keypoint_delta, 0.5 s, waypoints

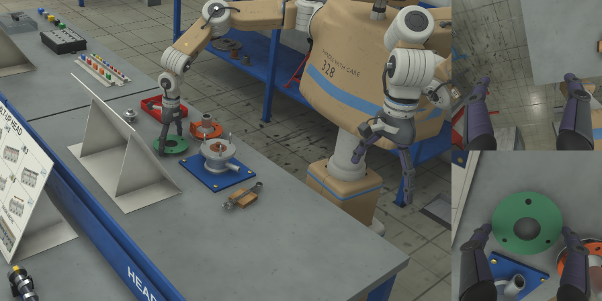R -130 940 1525, 0 100 0, 37 0 93, 123, tips 0 -70 147, 0 70 148. L 349 579 852, 0 100 0, -50 0 87, 126, tips 0 75 146, 0 -74 147. Base. Camera 961, 3 53 85, 100 -6 0

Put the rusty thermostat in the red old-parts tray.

R500479500498499496501499505t500495500i500503500 L500500500 B500500500
